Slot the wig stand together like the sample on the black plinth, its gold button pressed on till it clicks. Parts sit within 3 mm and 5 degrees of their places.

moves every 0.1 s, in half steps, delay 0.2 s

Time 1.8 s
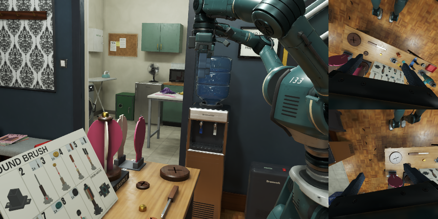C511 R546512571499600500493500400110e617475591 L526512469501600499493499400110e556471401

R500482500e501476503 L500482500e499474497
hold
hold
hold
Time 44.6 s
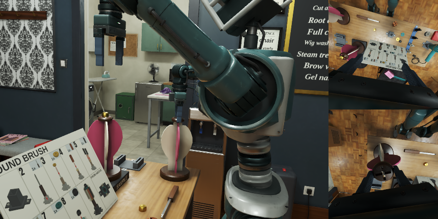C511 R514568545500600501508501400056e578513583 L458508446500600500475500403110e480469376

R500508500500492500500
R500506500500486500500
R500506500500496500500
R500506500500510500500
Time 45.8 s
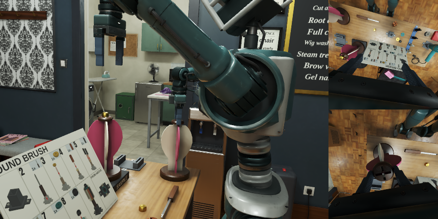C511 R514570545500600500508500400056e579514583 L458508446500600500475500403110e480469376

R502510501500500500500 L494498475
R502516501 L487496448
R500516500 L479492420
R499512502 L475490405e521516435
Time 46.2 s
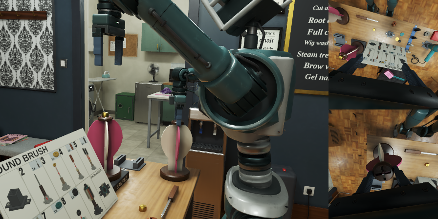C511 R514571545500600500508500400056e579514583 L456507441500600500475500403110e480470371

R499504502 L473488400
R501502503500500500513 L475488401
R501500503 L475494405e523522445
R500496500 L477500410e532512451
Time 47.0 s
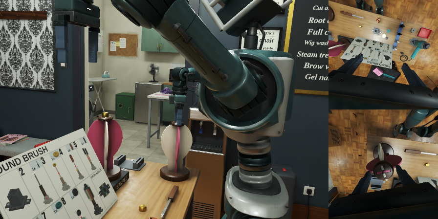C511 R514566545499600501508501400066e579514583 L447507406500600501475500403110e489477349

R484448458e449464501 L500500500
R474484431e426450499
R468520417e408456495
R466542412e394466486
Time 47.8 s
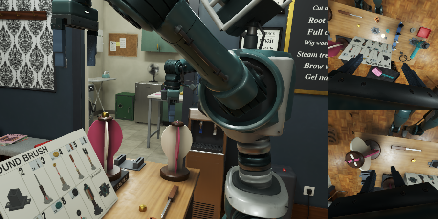C511 R504566519500600501508501400041e546500579 L447507406500600500475500403110e489478348

R471568420
R471570420
R470572422e408532438
R472574423e415534432
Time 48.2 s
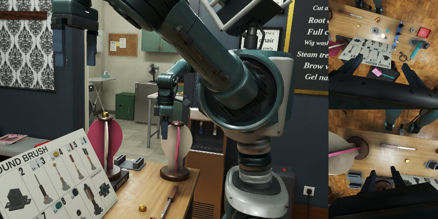C511 R498579502500600501508501400041e523504569 L447507406500600500475500403110e489478349

R471576425
R473576426
R474576428
R474576428
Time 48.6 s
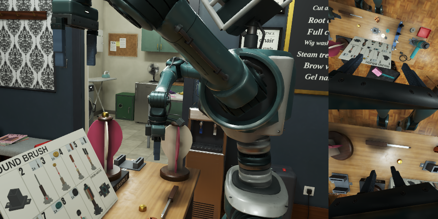C511 R491595486501600500508500400041e506512554 L447508406500600500475500403110e489478348

R474576433
R477574439
R484560458499500502500
R490544473
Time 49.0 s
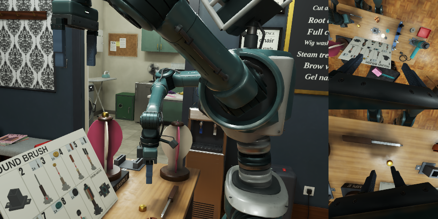C511 R486611472501600500508500400041e498525539 L447508406500600500475500403110e489478348

R494524489 L500500500
hold
hold
hold
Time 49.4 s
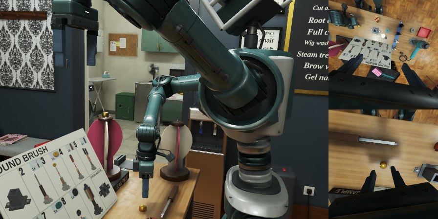C511 R485617468500600500508500400041e497529534 L447508406500600500475500403110e489478348

hold
R496518500500508500500
R491538500500514500500
R491554500500516500500
R496560500500516500500
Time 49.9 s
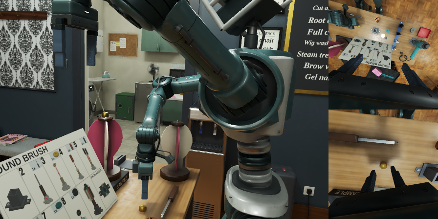C511 R484621468500600500503500400041e497532534 L447508406500600500475500403110e489478348

R498554499
R499538502499504502500
R500520500
hold
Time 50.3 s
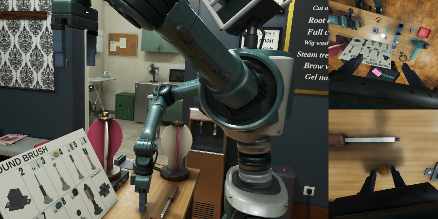C511 R483632468500600500495500400041e498539531 L447508406500600500475500403110e489478348

hold
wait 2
R499500502500500500460
hold
R500500500
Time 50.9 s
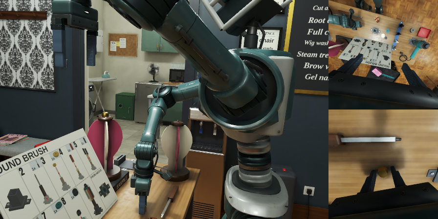C511 R483633468500600500495500400037e498539531 L447508406500600500475500403110e489478348

hold
hold
hold
R500484500
R500456500
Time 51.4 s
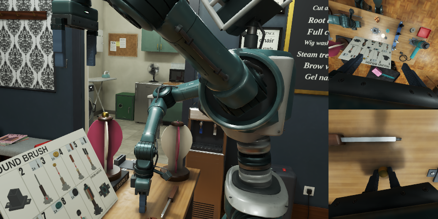C511 R483633468500600500495500400026e498539531 L447508406500600500475500403110e489478348

R500424504
R503404512
R508394521501500498500
R513394530
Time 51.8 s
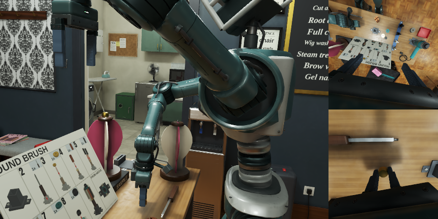C511 R483621469499600499495499400026e498531536 L447508406500600500475500403110e489478348

R517396539
R519402549e525428556
R521406556
R524410562
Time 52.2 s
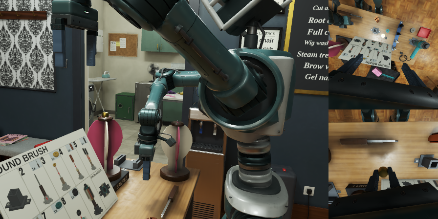C511 R486599476500600500495500400026e501516547 L447508406500600500475500403110e489478348

R528416568
R528422572
R530426578501502498500
R532430583
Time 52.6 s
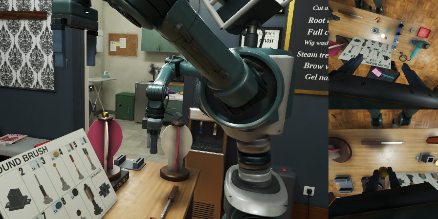C511 R492578491499600499495499400026e514504561 L447508406500600500475500403110e489477348

R534436588
R535442591
R536448594
R537454596
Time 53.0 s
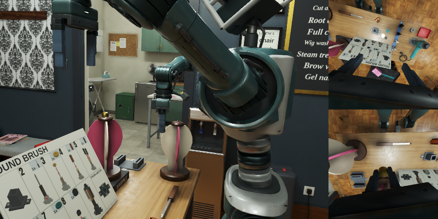C511 R499566507500600500495500400026e535500575 L447508406500600500475500403110e489477348

R538462599
R539472602
R540488600501500498500
R538512595
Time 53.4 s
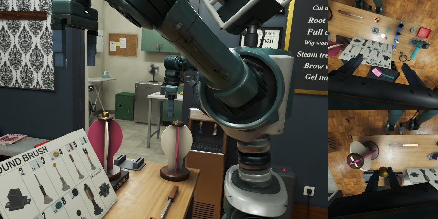C511 R508556530499600500495500400026e561505583 L447508406500600500475500403110e489477348

R527532574
R514544542
R504536515
R499518502
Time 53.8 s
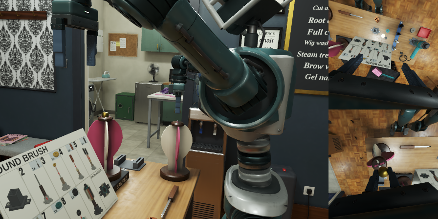C511 R514561545500600500495500400026e578512583 L447507406500600500475500403110e489477348

hold
hold
hold
hold
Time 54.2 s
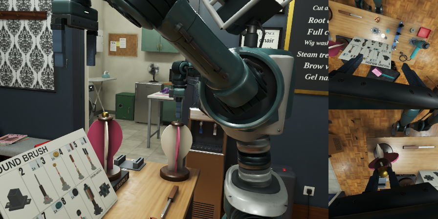C511 R514563545500600500495500400026e578512583 L447508406500600500475500403110e489477348

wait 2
R501508503
R501516503
R501518503
R500514500
R500512500
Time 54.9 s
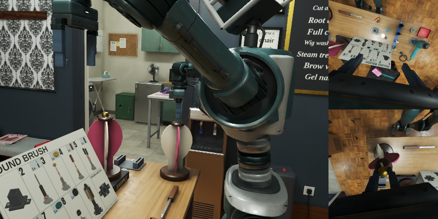C511 R514565545500600500495500400026e579513583 L447508406500600500475500403110e489477348

R500512500
R500510500
R500508500
R500506500
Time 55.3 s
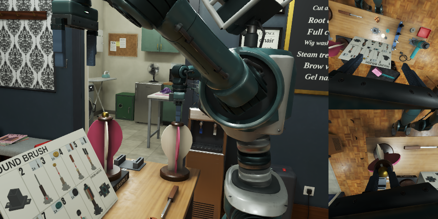C511 R514568545500600500495500400026e579513583 L447508406500600500475500403110e489477348

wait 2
R500510500
R502516501
R502522501
R501526503
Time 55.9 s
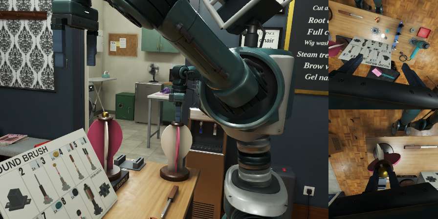C511 R514568545499600501495501400026e579513583 L447508405500600500475500403110e489477348

R501528503
hold
hold
hold
R504518502
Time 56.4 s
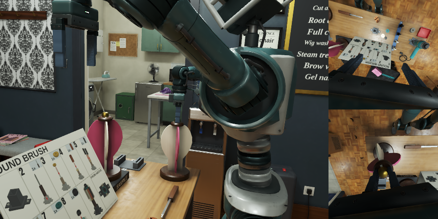C511 R514568545499600501495501400026e579513583 L447508405500600500475500403110e489477348

R504512502
R504508502
R504506502499500497510
R504504502
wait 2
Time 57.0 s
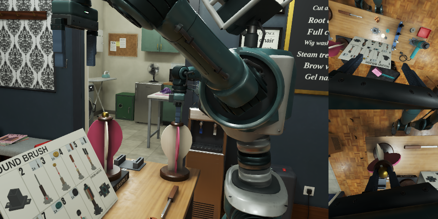C511 R514569546500600500495500400035e579513583 L447508406500600500475500403110e489477348

R500498500500500500534
R500476500
R500452500
R498430499
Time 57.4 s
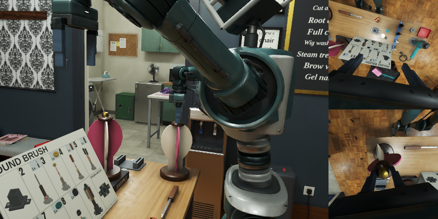C511 R514567546500600500495500400053e579513583 L447507406500600500475500403110e489477348

R498420499
R500430500
R500452500
R500476500
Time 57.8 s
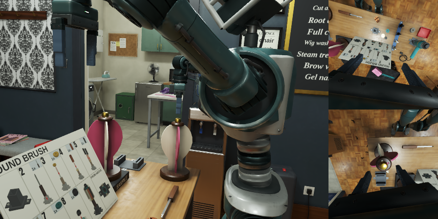C511 R514554546500600500495500400069e578511583 L447508406500600500475500403110e489477348

hold
hold
hold
hold
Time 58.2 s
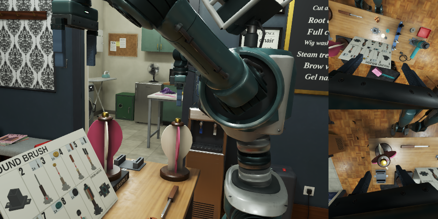C511 R514549546500600500495500400069e577510583 L447508406500600500475500403110e489477348

hold
hold
hold
hold
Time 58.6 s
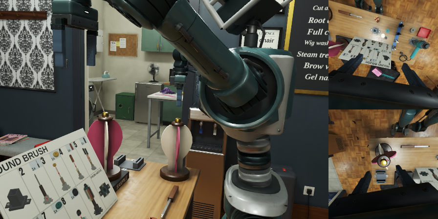C511 R514549546500600500495500400069e577510583 L447508406500600500475500403110e489477348

hold
hold
hold
hold
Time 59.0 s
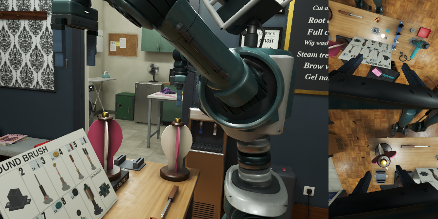C511 R514549546500600500495500400069e577510583 L447508406500600500475500403110e489477348

done
